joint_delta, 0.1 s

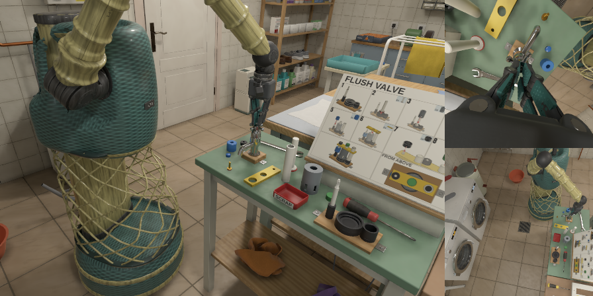R joints 145 2 39 110 149 47 152, 619 82 160, 0 0 -100, -99 12 0, 8. Torso joints 515. Camera 880 -894 587, -33 81 -48, 92 40 3

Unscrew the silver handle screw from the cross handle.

R461546552504416539301498
